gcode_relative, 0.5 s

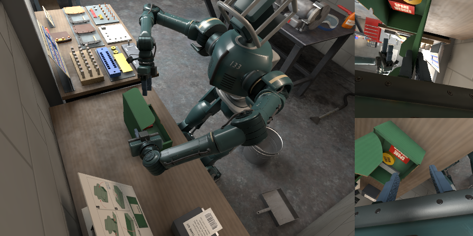R 411 -135 923, 11 39 -91, -64 -67 -37, 61. L 541 74 936, -13 -90 -41, 99 -13 -2, 9. Base. Camera 740 542 1647, -40 -50 -77, -86 49 13

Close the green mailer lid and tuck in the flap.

T1 G91 G1 X19.1 Y-28.0 Z11.6 A12.0 B10.0 C-12.7 S60.8
T2 G91 G1 X0.0 Y0.0 Z0.0 A0.0 B0.0 C0.0 S7.3
